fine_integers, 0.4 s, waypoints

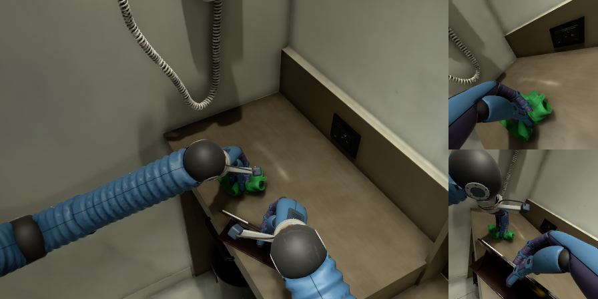R 555 -298 87, 19 38 -91, 98 -11 15, 19, tips 15 17 145, 22 50 141, 6 51 142, -11 49 138. L 716 -201 23, 9 -24 -97, -98 -20 -4, 1, tips 11 -36 143, 23 -49 142, 6 -54 143, -10 -43 136. Camera 52 -406 846, 66 25 -71, 31 -95 -5
55526,-29801,8714,-21504,-19856,-5997,1877,1474,1666,14478,2221,4976,14139,610,5111,14199,-1089,4915,13811,71645,-20118,2327,23137,-18943,3360,116,1074,-3567,14350,2306,-4932,14182,638,-5434,14309,-1044,-4307,13629

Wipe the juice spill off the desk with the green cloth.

55585,-29850,8509,-21494,-19834,-5926,394,1402,2526,14505,2167,4687,14031,581,4539,13935,-1055,4554,13645,77932,-22231,2130,23071,-18914,3371,0,1920,-8154,13110,1818,-2730,12966,560,-3662,13509,-968,-3913,13456
